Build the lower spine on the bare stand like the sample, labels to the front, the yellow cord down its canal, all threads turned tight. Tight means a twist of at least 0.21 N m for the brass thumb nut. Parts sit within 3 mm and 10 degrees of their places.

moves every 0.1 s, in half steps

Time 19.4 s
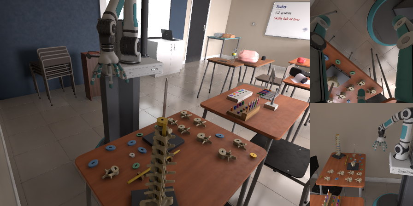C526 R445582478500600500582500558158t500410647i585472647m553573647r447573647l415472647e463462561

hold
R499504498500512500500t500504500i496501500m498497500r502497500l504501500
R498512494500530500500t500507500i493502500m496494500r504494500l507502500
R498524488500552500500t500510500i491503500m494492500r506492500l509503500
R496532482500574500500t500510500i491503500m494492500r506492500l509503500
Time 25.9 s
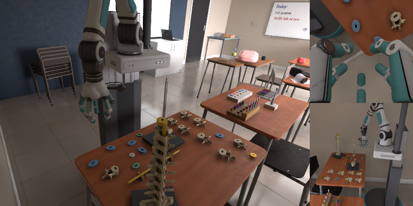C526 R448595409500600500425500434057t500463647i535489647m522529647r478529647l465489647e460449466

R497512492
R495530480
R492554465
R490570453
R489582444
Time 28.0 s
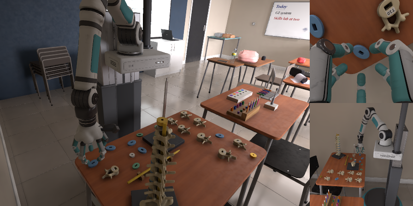C526 R444630391500600500425500434057t500463647i535489647m522529647r478529647l465489647e454477437

R499524503
R499532503
R499532503
R501530502
R501524504
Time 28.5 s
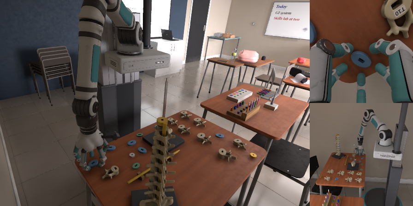C526 R444639391500600501425500434057t500463647i535489647m522529647r478529647l465489647e453483433

R501512504
hold
R499498503
Rt500502500i498501500m498498500r502498500l502501500
Rt500506500i494502500m496495500r504495500l506502500
Rt500509500i491503500m494493500r505493500l509503500
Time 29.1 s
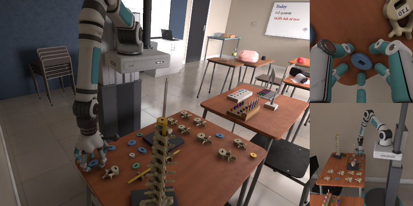C526 R444640391500600500425500434053t500465647i533489647m520528647r480528647l467489647e453484432

Rt500511500i489503500m494491500r506491500l510503500
Rt500506500i494502500m497495500r503495500l506502500
Rt500505500i494502500m497495500r504495500l506502500
R501500502t500503498i496501498m497496497r503496497l504501498
Rt500507496i493502495m494492495r506492495l508502495
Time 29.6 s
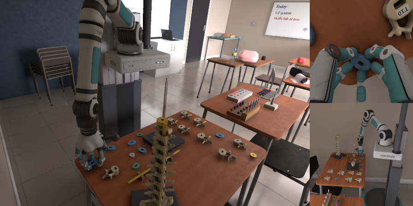C526 R444640391500600500425500434037t500473648i523493647m516521648r484521648l476492647e453484432

Rt500509495i491503494m492490493r507490493l510503494
Rr507491495
R501496502i496501498l508503496
R501484502i497501499m491492495r506492496
R499468503
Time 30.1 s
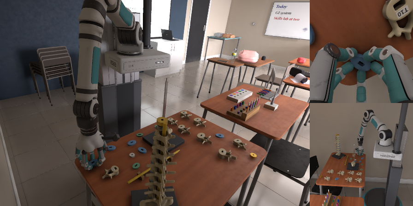C526 R444639391500600500425500434035t500474646i518494643m516520646r485520646l477492645e453484433

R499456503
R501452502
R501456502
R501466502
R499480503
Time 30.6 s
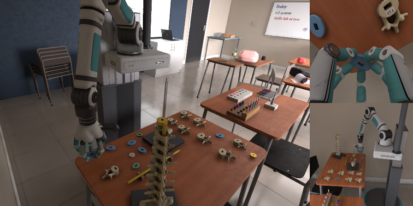C526 R444628391500600500425500434035t500474646i518494643m516520646r485520646l477492645e454475438

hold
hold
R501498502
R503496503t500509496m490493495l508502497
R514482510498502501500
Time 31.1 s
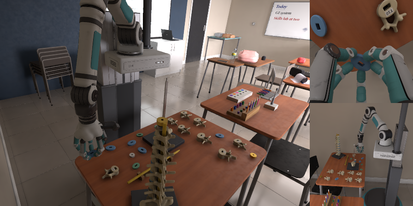C526 R445627391500600500425500434035t500474646i518494643m516520646r485520646l477492646e454475438

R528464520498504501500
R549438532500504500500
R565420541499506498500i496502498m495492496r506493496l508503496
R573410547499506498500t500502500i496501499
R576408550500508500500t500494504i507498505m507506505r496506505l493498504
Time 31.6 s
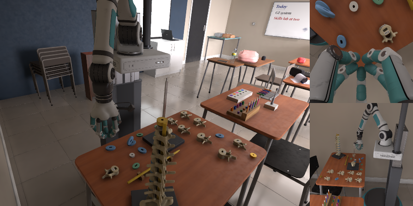C526 R460608401500600499422499438015t500483643i514496642m508512641r492512642l486495642e463460450

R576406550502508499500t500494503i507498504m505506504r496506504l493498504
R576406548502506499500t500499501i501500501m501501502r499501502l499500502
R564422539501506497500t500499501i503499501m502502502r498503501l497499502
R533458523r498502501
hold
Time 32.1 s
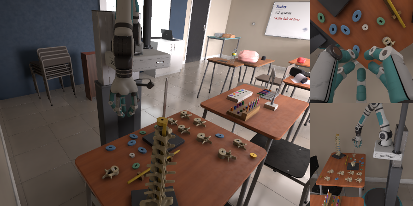C526 R475590410500600499419500442028t500478646i521493646m513517646r487517646l480493646e471446471

R497500499
Rl499500500
hold
Rl499500500
R493508504500506500500t500496500i504499500m502504500r498504500l496499500
R486524507500516500500t500492500i507497500m505506500r496506500l493498500
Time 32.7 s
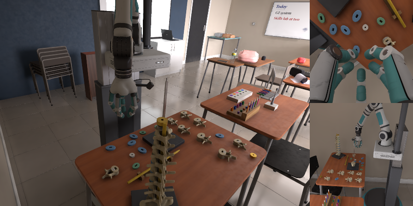C526 R475591410501600500418500443030t500477647i522493646m514519647r486519646l478493647e471446470

R472546510500532500500t500490500i510497500m506509500r494509500l490497500
R458570514500548500500t500489500i511496500m507509500r493509500l489496500
R447588518500560500500
R443598519501568502500
R447598518501562502500
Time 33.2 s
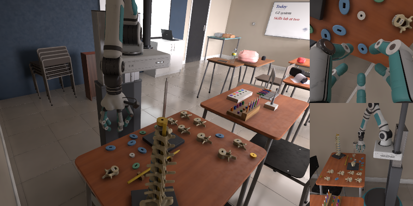C526 R463611414500600500401500486057t500463647i534489646m521529646r479529646l465488646e465455455

R456594515498550501500
R470578510498534501500
R486558507498518501500
R495534504
R499512503
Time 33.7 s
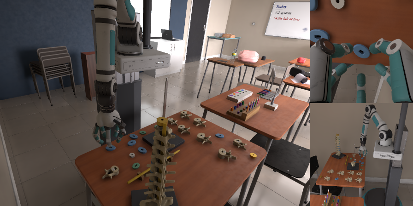C526 R457630416500600500401500514058t500463647i535488646m522530646r478530646l465488646e460469442

hold
hold
R501500502
R500512500
R500524500500502500500
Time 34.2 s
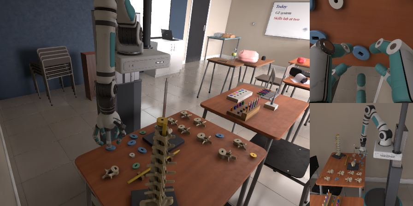C526 R457632415500600500401500514058t500463647i535488646m522530646r478530646l465488646e460470441

R501530502
R501532502
R500530500500500500500
R499524503
R499514503
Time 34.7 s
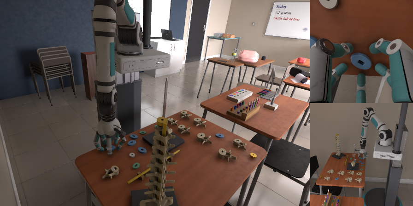C526 R457640416500600500401500514058t500463647i535488646m522530646r478530646l465488646e459477436

hold
hold
Rt500502500m499499500r501500500l501501500
Rt500505500i496501500m497496500r503497500l504502500
Rt500508500i493502500m495494500r505494500l508503500
Rt500510500i490503500m494492500r506491500l510503500
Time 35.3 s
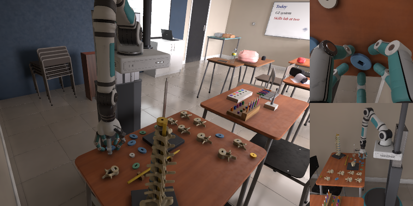C526 R457640416500600500401500514047t500469647i531490646m518526646r481526646l469490646e459478435

Ri490504500m494492500r506491500l511503500
Rt500505500i496502500m498496500r502496500l505501500
Rt500501500i496502500m501500500r500501500l505502500
Rt500503499i498500499m498497499r502497499l502501499
Rt500506497i494502497m494493496r505493496l507502496
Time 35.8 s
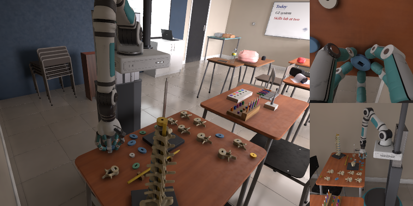C526 R457640415500600500401500514038t500473647i523493646m516522647r484522647l476492647e459477435

Rt500509496i490503495m491489494r508489494l510503495
Rt500509496l510503495
Ri495502498
R499496503
R499484503
R501470502
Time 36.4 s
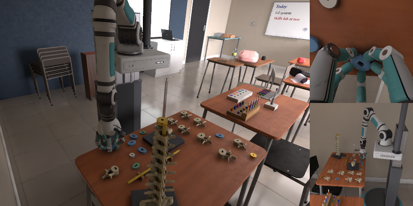C526 R457639416500600500401500515036t500474646i518494644m516520646r485520646l477492646e459476436

R501458502
R501452502
R498456501
R499466503t500509496m490491495r507491496
R499482503
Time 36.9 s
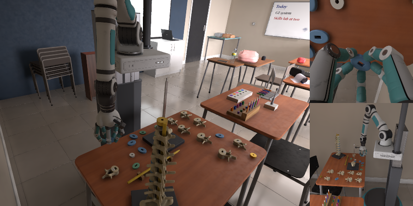C526 R457628416500600500401500514035t500474646i518494644m516520646r485520646l477492646e460468443

hold
R501498502
hold
R501496502
R510480505500496500500
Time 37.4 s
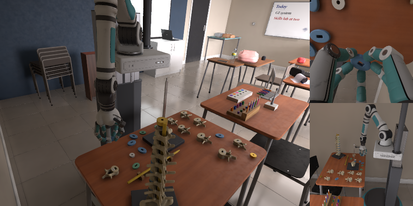C526 R457627416500600500401500514035t500474646i518494644m516521647r485520646l477492646e460467443

R525458511500492500500m489492494l509502496
R543428515500486500500
R555406519500482500500
R563392523500478500500
R565390522500478500500
